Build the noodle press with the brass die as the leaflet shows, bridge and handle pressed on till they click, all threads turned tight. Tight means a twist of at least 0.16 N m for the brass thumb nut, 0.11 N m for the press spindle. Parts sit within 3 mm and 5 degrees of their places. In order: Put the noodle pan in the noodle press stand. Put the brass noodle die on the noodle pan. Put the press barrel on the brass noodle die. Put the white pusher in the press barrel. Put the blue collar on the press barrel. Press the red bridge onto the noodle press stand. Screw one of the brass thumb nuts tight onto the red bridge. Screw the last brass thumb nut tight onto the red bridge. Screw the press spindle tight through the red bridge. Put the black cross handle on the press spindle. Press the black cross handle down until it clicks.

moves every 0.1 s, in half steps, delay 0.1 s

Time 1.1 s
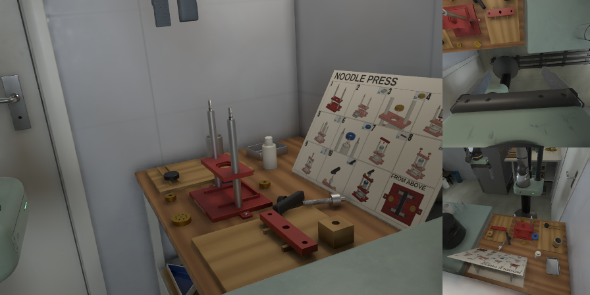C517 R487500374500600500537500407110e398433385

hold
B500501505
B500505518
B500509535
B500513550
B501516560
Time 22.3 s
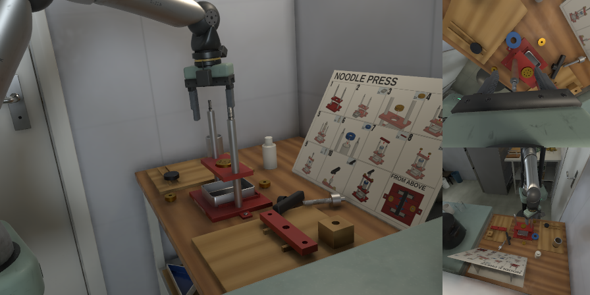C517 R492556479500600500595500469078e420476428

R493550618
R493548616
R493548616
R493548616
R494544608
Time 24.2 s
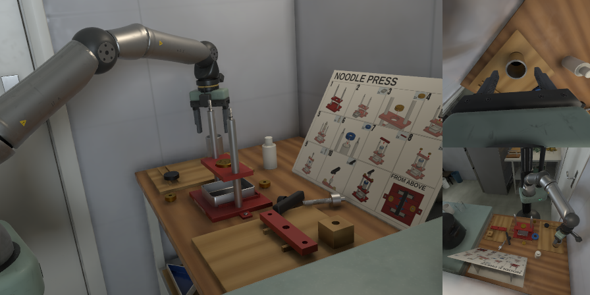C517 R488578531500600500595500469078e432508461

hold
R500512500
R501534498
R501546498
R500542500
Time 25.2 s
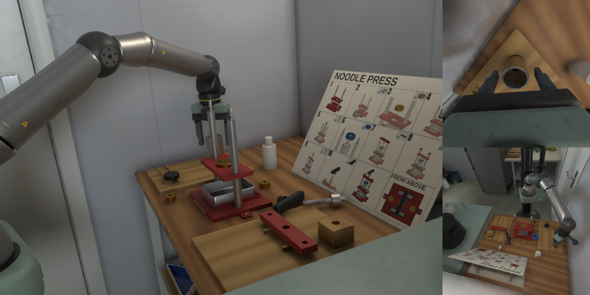C517 R488588531500600500595500469078e433510462

R500500500500498500460
R500500500500500500460
R500500500500500500490
R500500500500500500490
R500500500500500500490
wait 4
R501478498
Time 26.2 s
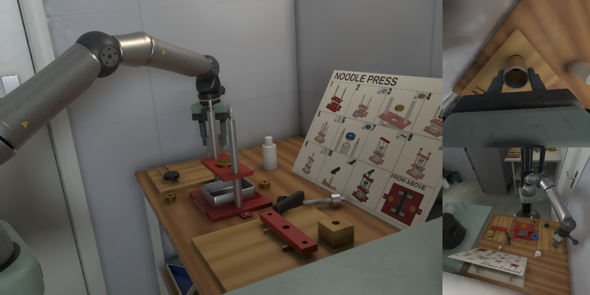C517 R488588531501600500595499470051e433510462

R500454494
R502432473
R504420451
R503410434
R502408429
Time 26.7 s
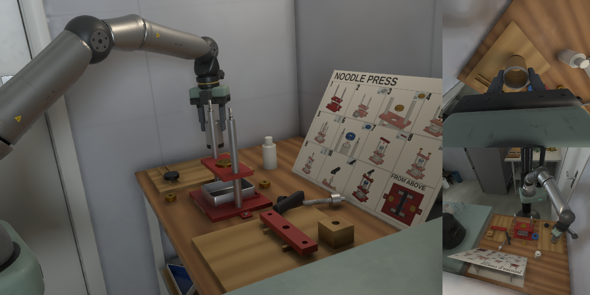C517 R489572523501600500595499470051e431502457

R503408427
R504408425
R504408425
R503408427
R503408427
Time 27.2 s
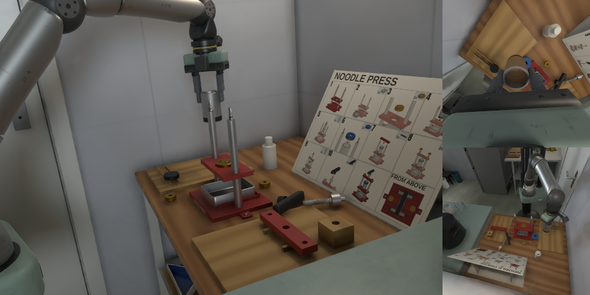C517 R490547503501600500595499470051e425485441

R504410423
R504416417
R502428410
R501454401
R502484398
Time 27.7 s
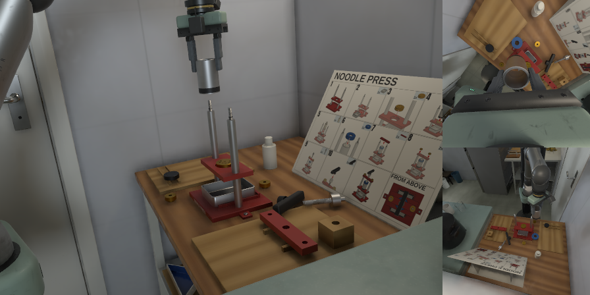C517 R491525479501600500595499470051e418475428

R504528411
R509568434
R515596461
R516606482
R515608494
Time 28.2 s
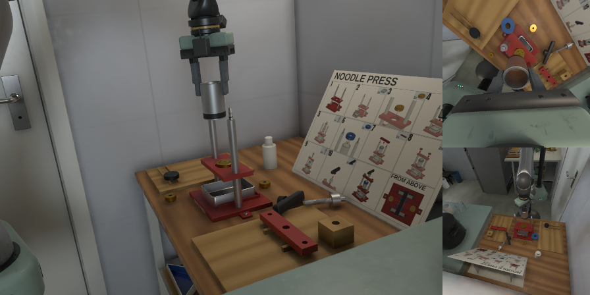C517 R494541461500600500595500470051e413471419

R514600496
R511574497
R507546498
R503522499
hold
